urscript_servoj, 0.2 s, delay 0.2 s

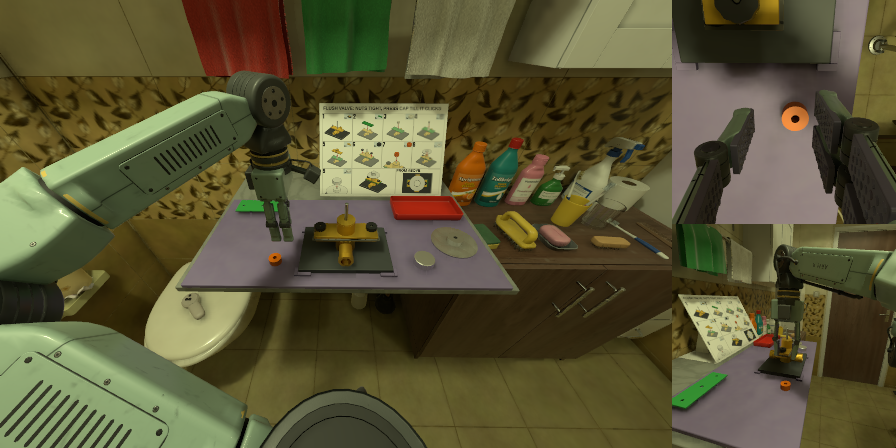R joints -82 112 66 110 61 104 51, 602 146 118, 0 0 -100, -100 -6 0, 42. Torso joints 604. Base. Camera 240 6 438, 76 6 -65, 7 -100 0
servoj([-1.4357, 1.9471, 1.1501, 1.9133, 1.0638, 1.8070, 0.8885])
rq_move(166)
set_torso([0.604])
set_base([0.000, 0.000, 0.0000])

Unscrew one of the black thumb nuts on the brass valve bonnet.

servoj([-1.2610, 2.0264, 1.1764, 1.8488, 1.0149, 1.7795, 0.7633])
set_torso([0.605])
set_base([0.000, 0.000, 0.0001])
